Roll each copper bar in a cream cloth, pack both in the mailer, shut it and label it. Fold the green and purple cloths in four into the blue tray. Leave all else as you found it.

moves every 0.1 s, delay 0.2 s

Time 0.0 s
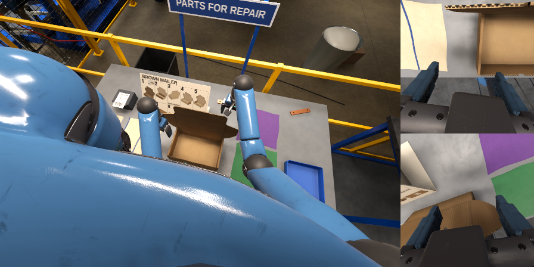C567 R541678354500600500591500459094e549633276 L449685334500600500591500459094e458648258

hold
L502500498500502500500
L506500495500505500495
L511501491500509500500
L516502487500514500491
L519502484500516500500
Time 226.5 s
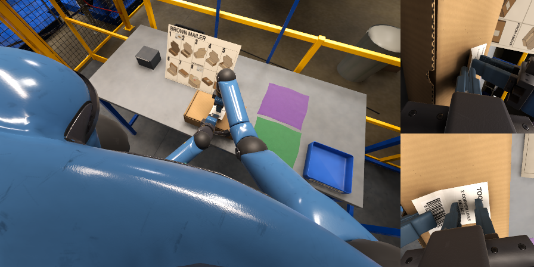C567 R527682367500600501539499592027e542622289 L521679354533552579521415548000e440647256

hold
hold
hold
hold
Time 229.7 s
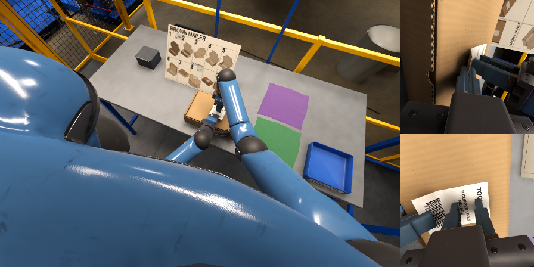C567 R527682367500600501540499592027e542622288 L521679354533552579521415548000e440647256

hold
hold
hold
hold
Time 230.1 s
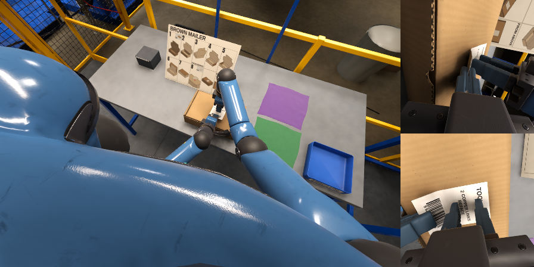C567 R527682367500600500539500592027e542622289 L521679354533552579521415548000e440647256

hold
hold
hold
L500498500501500500514
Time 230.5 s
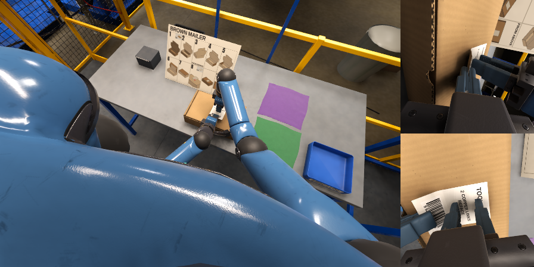C567 R527682367500600501539499592027e542622288 L521679354533552579521415548000e440647256

L500497500501500500509
hold
hold
hold
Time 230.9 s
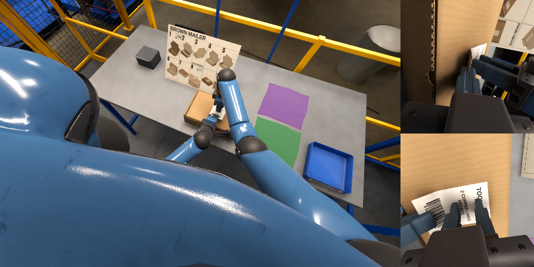C567 R527682367500600500539500592027e542622288 L521679354533552579521415548000e440647256

hold
L500501500
R500505499
hold
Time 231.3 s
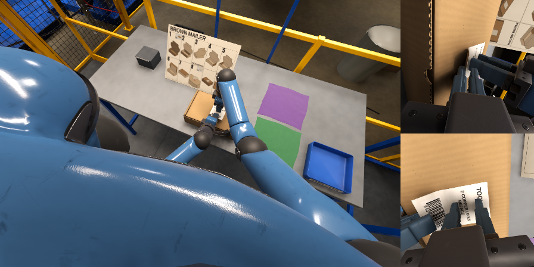C567 R527682367500600501539499592027e542622289 L521678354533551579521414547008e440647256

hold
hold
hold
L500501502
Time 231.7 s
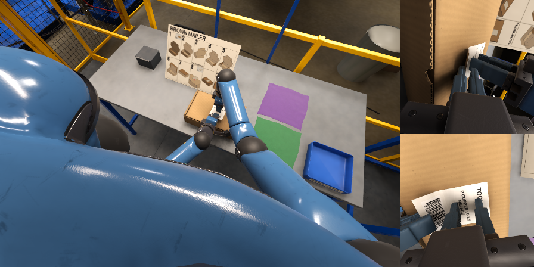C567 R527682367500600501539499592027e542622289 L521678354533551579521414547008e440647256

hold
hold
hold
hold
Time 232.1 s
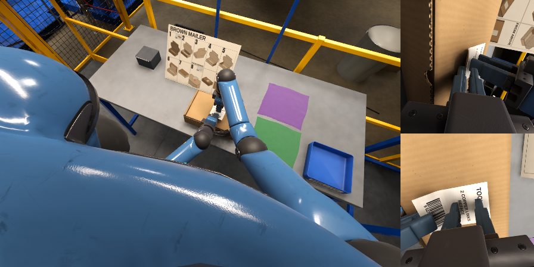C567 R527682367500600501539499592027e542622289 L521679354533551579521414547008e440647256

hold
hold
hold
hold
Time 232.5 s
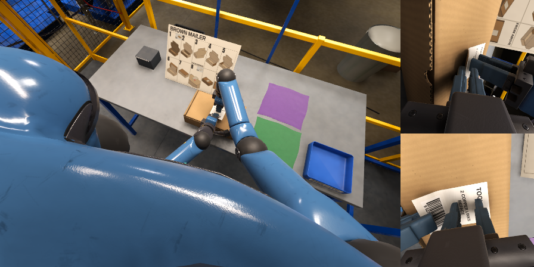C567 R527682367500600501539499592027e542622289 L521678354533551579521414547008e440647256

hold
L499499500
L499498498
L498497495499500500500
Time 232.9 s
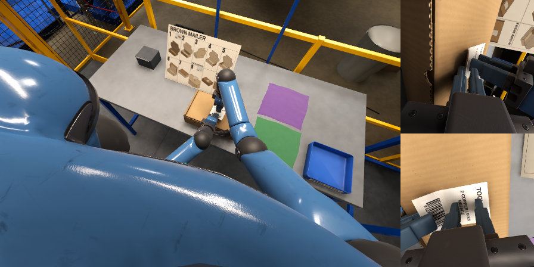C567 R527682367500600501539499592027e542622289 L521678354533551579521414547008e440647256

L496495492
L495492489
L494491486500500501504
L493493485499502502500
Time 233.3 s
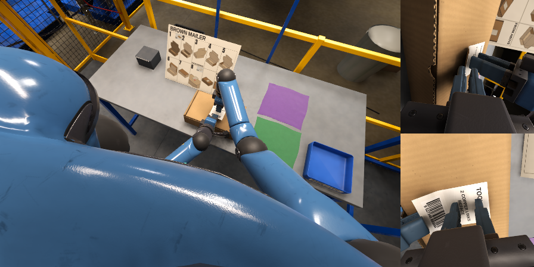C567 R527682367500600501539499592027e542622289 L519676351533552579521415548008e438646255

L493495484499504503507
L493499484498508506500
L492502486498511509503
L491503488498513510500
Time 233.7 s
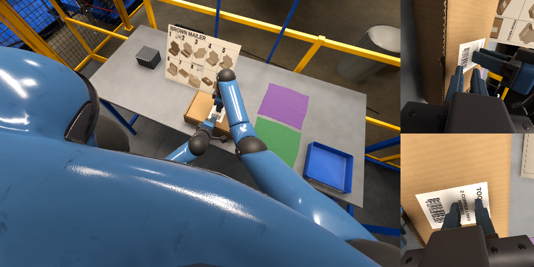C567 R527682367500600501539499592027e542622289 L517673344535554576526416548015e432644252

L491503488497513511503
L491502488497513511500
L491503488497513511503
L491504489497513510500
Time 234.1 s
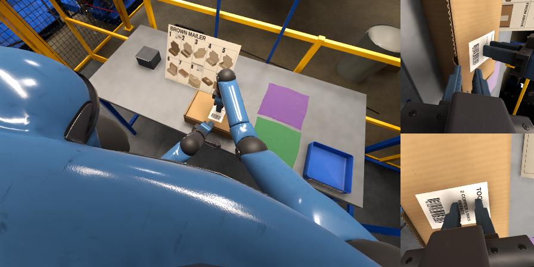C567 R527682367500600501539499592027e542622289 L513675338539563567548424543021e429642247

L492503489497514510500
L492504489497514511500
L492504489497513511500
L492505489497513511500
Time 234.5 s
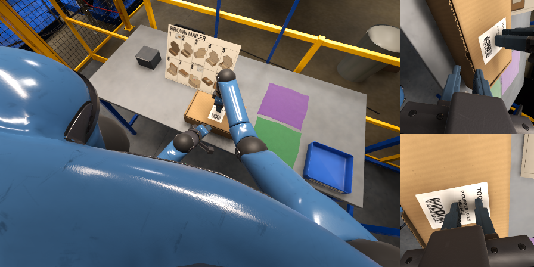C567 R527682367500600501539499592027e542622289 L509676332541572556568435534024e430641242

L492505490497513511503
L492505490497513510500
L493506490497513510504
L493506490497513511500
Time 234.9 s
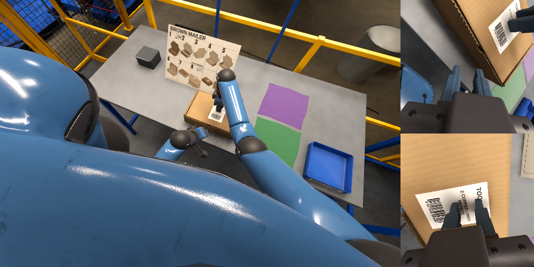C567 R527682367500600501539499592027e542622289 L505678327539581544583448521024e432641240

L493506490497513511500
L493506490497513511500
L493506491497513511500
L494506491497513511500
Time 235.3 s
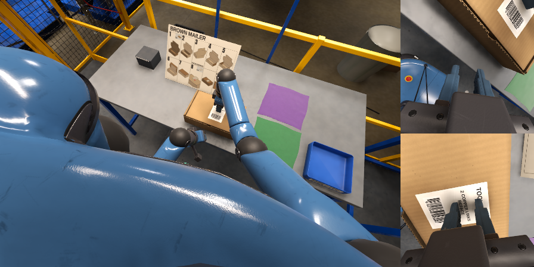C567 R527682367500600501539499592027e542622289 L502681322533588533593463505028e433641241

L494507491497513511504
L494508491497513510500
L495509491497513510500
L495509492497513511500
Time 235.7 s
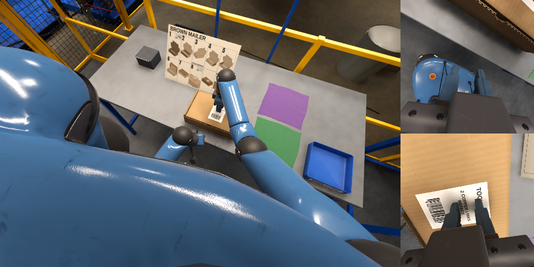C567 R527682367500600501539499592027e542622288 L499683318524594524597479487028e435643244

L494509493497513511497
L495508493497512509500
L496507494497510508500
L497505496498507506500
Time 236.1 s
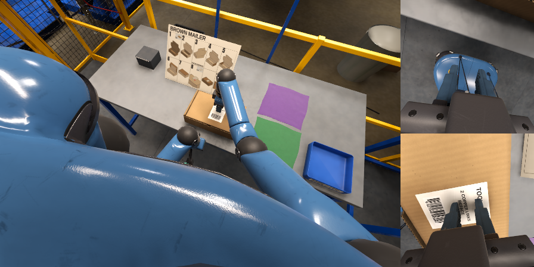C567 R527682367500600501539499592027e542622288 L496687314512598516595493468032e435644247

L498504498499504504500
hold
L500501500500501501500
hold
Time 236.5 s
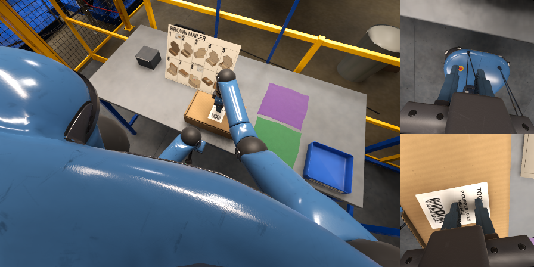C567 R527682367500600501539499592027e542622288 L495689312506599513591500459029e436644249

hold
hold
hold
hold
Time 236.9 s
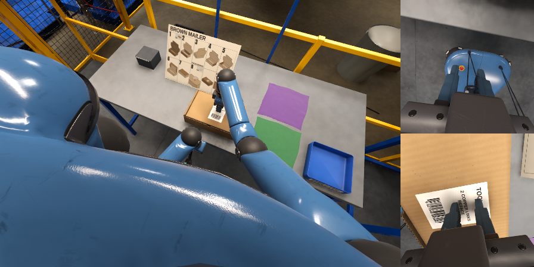C567 R527682367500600501539499592027e542622289 L495689312505599513591501459029e436645250

hold
hold
R500500500
R500500498
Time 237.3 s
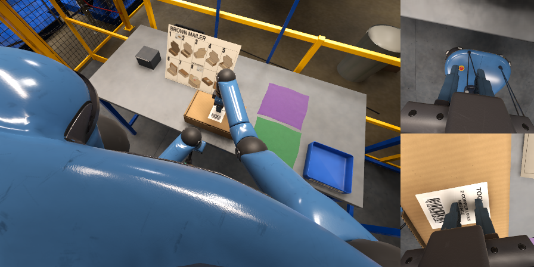C567 R527682367500600501539499592027e542622289 L495689312505599513591501459029e436645250

R499499497499500501500
R498497494498500501500 L500499500
R495496487
R492498481
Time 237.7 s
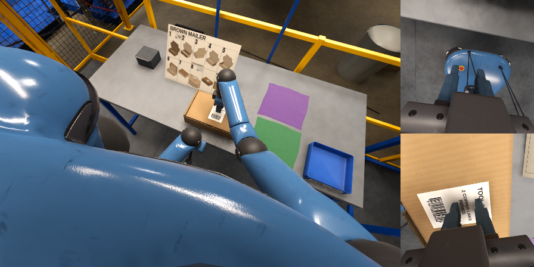C567 R526682366500600500539501592027e542623288 L495689312505599513591501459029e436644249

R493500482
R495501488
R497503494
R498504497
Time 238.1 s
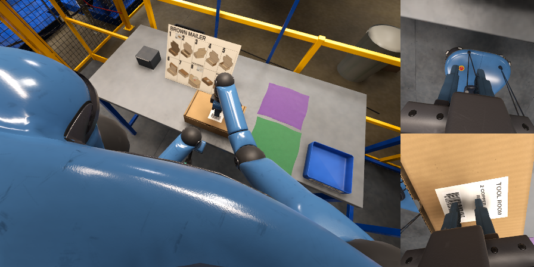C567 R523681359499600499539501592027e542628283 L495689312505599513591501459029e436645250

R499503499
R500502499
hold
hold
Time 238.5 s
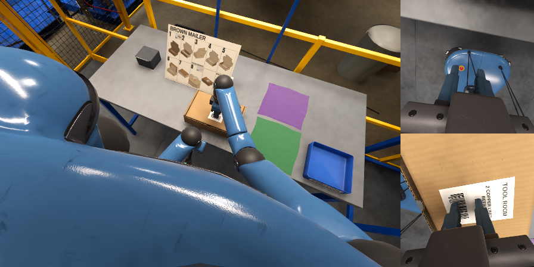C567 R523682358499600499539501592027e541629281 L495689312505599513591501459029e436645249

hold
R500502500
R500504500
R500505500
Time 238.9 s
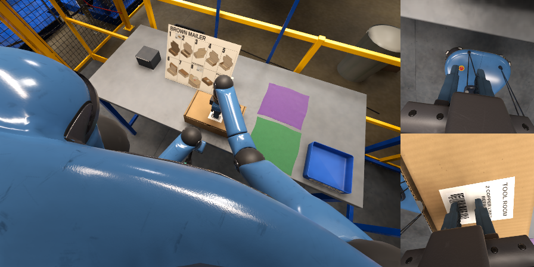C567 R523682358499600499539501592027e541629281 L495689312505599513591501459029e436645249

hold
hold
hold
R500506499
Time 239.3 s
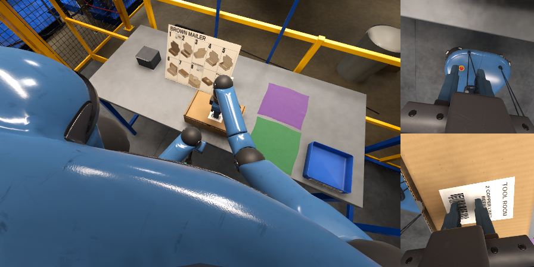C567 R523682358500600500539501592027e541629281 L495689312505599513591501459029e436645250

R500505499
hold
R500505499501500500500
R500505499503500499500
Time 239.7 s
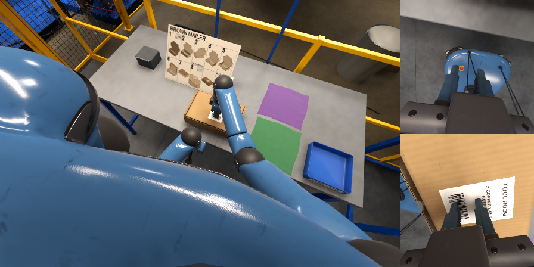C567 R523682358500600500539500592027e541629281 L495689312505599513591501459029e436645250

R500505500503499498500
R500504499503499499500
hold
R500505500
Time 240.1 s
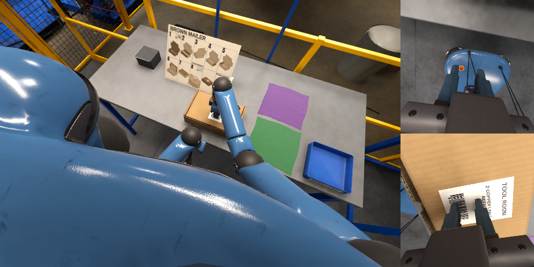C567 R523682358502600504539495592027e541630279 L495689312505599513591501459029e436645250

hold
hold
hold
hold
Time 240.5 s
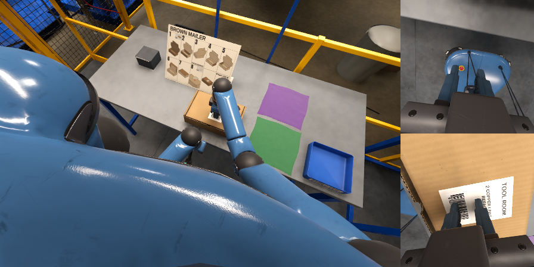C567 R523682358502600505539495592027e541631278 L495689312505599513591501459029e436645250

hold
hold
hold
hold
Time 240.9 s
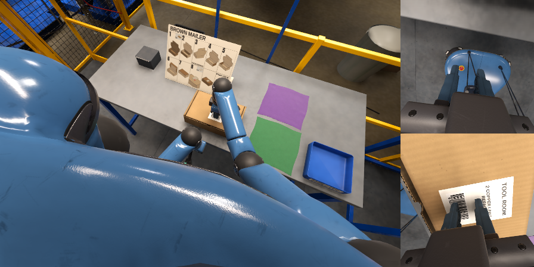C567 R523682358502600505539495592027e541631278 L495689312505599513591501459029e436645250

hold
hold
hold
hold
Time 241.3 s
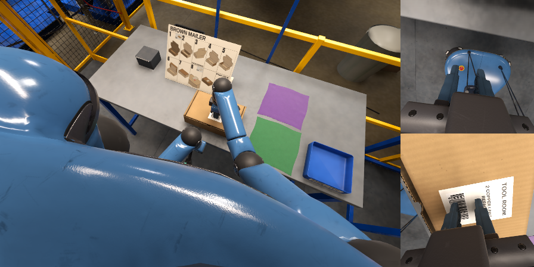C567 R523682358502600505539495592027e541631278 L495689312505599513591501459029e436645250

hold
hold
hold
hold
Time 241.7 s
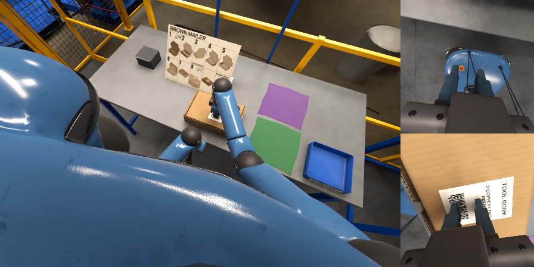C567 R523682358502600505539495592027e541631278 L495689312505599513591501459029e436645250

hold
hold
hold
hold
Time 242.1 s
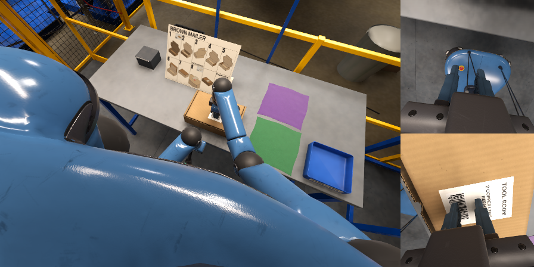C567 R523682358502600505539495592027e541631278 L495689312505599513591501459029e436645250

hold
hold
hold
hold
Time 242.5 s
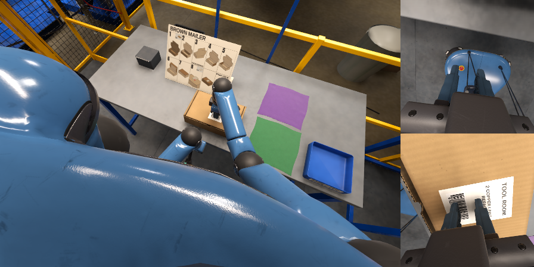C567 R523682358502600505539495592027e541631278 L495689312505599513591501459029e436645250

hold
hold
hold
hold
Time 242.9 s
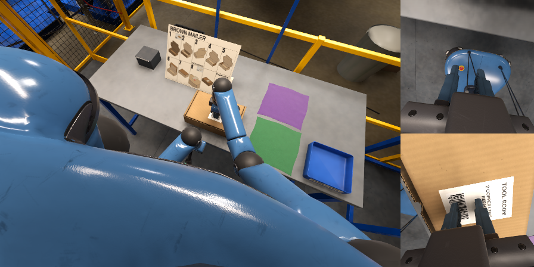C567 R523682358502600505539495592027e541631278 L495689312505599513591501459029e436645250

hold
hold
hold
hold
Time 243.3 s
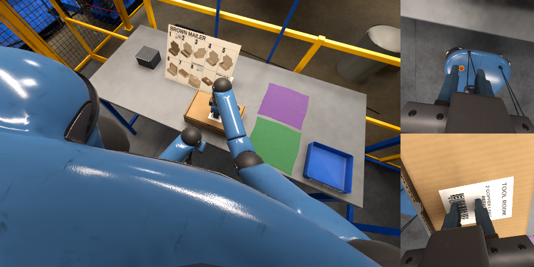C567 R523682358502600505539495592027e541631278 L495689312505599513591501459029e436645250

R500499500
R500496499
R499493499500499499500
R499490498500496499500
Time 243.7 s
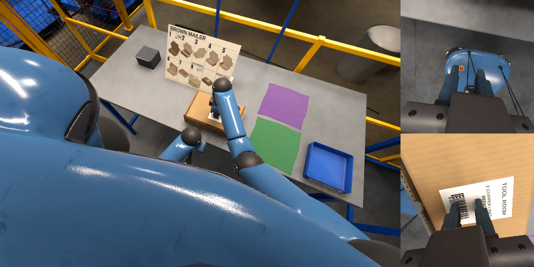C567 R523682358502600505539495592027e541631278 L495689312505599513591501459029e436645249

R499490499501490499500
R498494499500486499500
R498496499500484499500
R498496499500484498504
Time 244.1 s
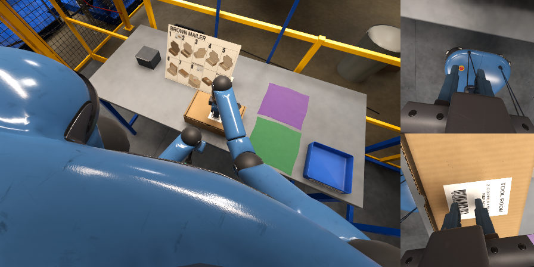C567 R522678357503600506529494596027e541631278 L495689312505599513591501459029e436645249

R498496498500484498500
R497497498501484499500
R497498498501484499500
R497498498500484499500
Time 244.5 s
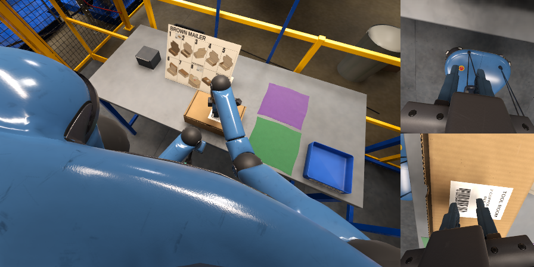C567 R521676356504600507504493600031e540631277 L495689312505599513591501459029e436645249

R497498499500484499500
R497499499500484498500
R497500498500484498503
R497500498500484499500
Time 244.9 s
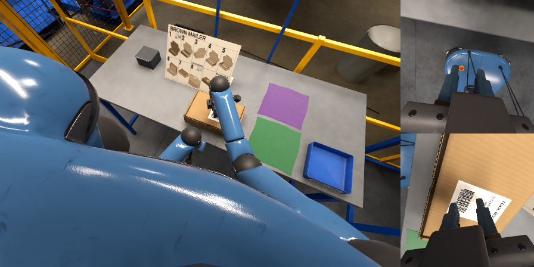C567 R520676356504600508479493598031e540632276 L495689312505599513591501459029e436645249

R497500498500484499500
R497500498499484499500
R497500499499484499496
R497500499499484499500
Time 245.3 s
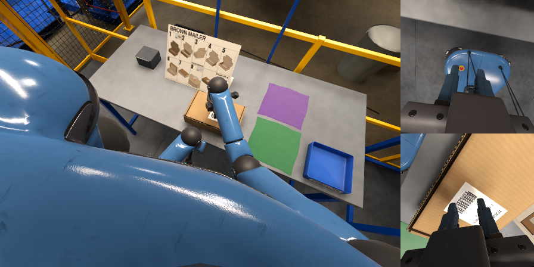C567 R519676355504600509455494589034e539633275 L495689312505599513591501459029e436645249

R497500498500484499500
R497499498500484499500
R497499498499484498500
R496500499499484498500
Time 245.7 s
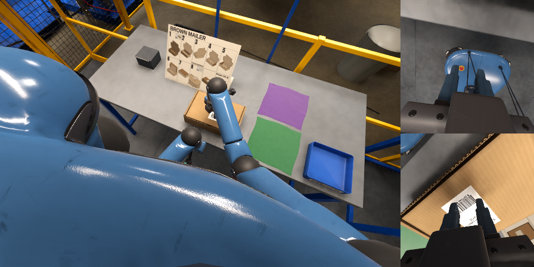C567 R517676354503600509434496575030e539633275 L495689312505599513591501459029e436645249

R496500499500484499500
R496500499500485499500
R497500498499486499500
R497500498499488499500
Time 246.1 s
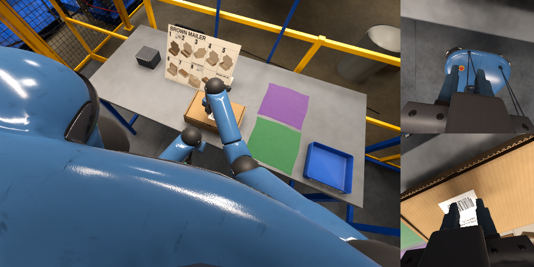C567 R516676354504600509418498557030e538633274 L495689312505599513591501459029e436645249

R498500499500491499500
R499500500500494500500
R499500500500497500500
hold
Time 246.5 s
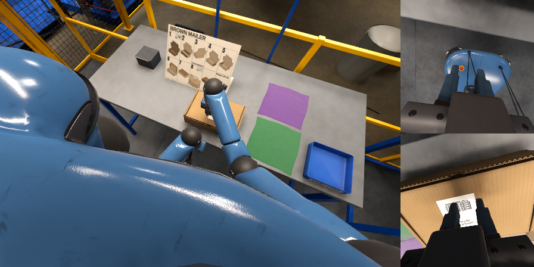C567 R514676353504600509409500543030e538633274 L495689312505599513591501459029e436645249

hold
hold
hold
hold
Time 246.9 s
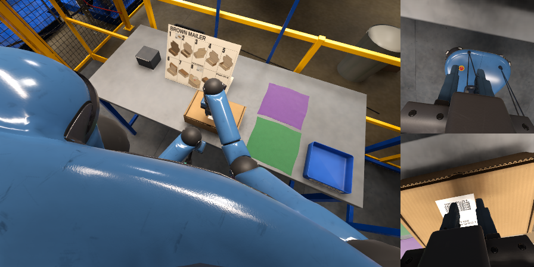C567 R514676353504600509409500541030e538633274 L495689312505599513591501459029e436645249

L500501500
Re501496499 Le500494499
Re501491498 Le499489499
R500501499e501488498 Le499486498
Re501487498 Le499484498
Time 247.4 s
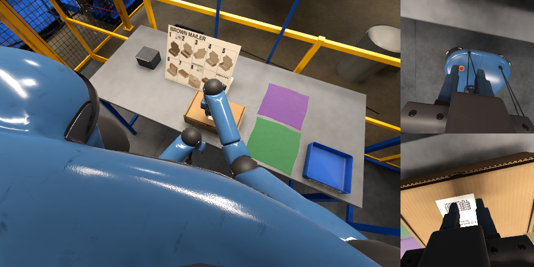C567 R514677353504600509409500541030e538634274 L495691312505599513591501459029e436645249

Re501484498 Le499482498
Re501482498 Le499480499
Re501481499 Le499480499
Re501481499 Le500481499
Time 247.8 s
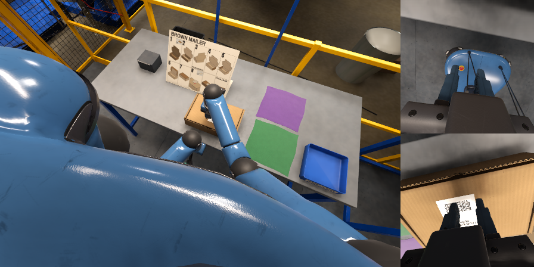C567 R514685353504600508409500541030e538635273 L495698312505599513591501459029e435645249

Re501482500 Le500482500
R500499500e500484500 Le500484500
Re500486500 L500499500e500486500
Re500489500 Le501489500
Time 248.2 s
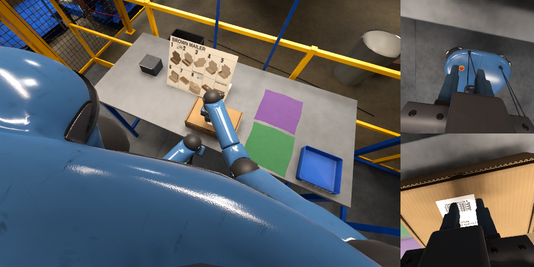C567 R514693353504600508409500541030e538635273 L495707312505599513591501459029e435645249

R500499500
hold
hold
hold
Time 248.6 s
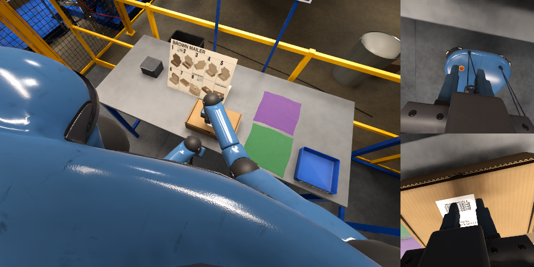C567 R514697353504600509409500541030e538634273 L495711312505599513591501459029e435644249

hold
hold
hold
hold
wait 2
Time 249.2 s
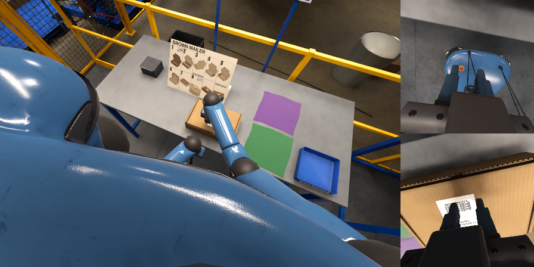C567 R514696353504600509409500541030e538634273 L495710312505599513591501459029e435644249

hold
hold
hold
hold
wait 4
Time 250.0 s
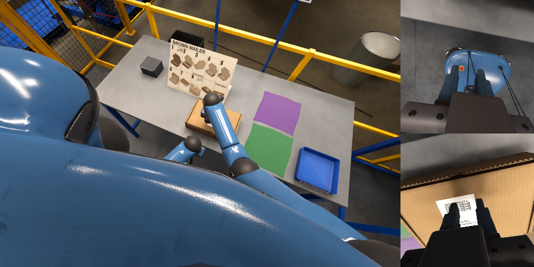C567 R514696353504600509409500541030e538634273 L495710312505599513591501459029e435644249

hold
hold
hold
hold
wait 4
